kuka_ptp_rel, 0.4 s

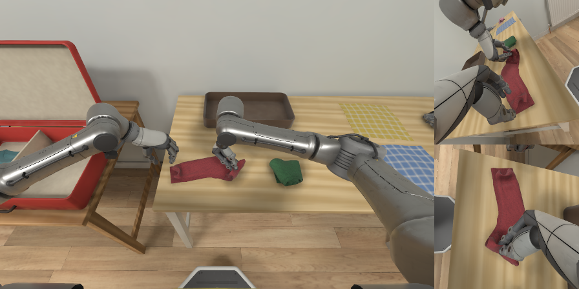R joints 54 29 -63 110 62 -99 27, 507 -56 890, -34 -50 -80, 45 66 -60, 0, tips 17 40 135, 25 54 136, 8 55 137, -12 52 132. L joints 29 59 -38 128 74 -64 -15, 507 193 928, 0 0 -100, -27 96 0, 36, tips 14 -24 135, 25 -77 136, 6 -77 135, -12 -77 131. Torso joints 774. Base. Head 0 50. Camera 133 2 1468, 64 0 -77, 0 -100 0

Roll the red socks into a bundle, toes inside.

R: PTP_REL {A1 8.15, A2 -4.77, A3 -7.15, A4 -10.72, A5 8.82, A6 -2.08, A7 -0.77}
L: PTP_REL {A1 0.04, A2 -0.01, A3 -0.01, A4 0.13, A5 -0.09, A6 -0.07, A7 0.17}
L: GRIP(36.2)
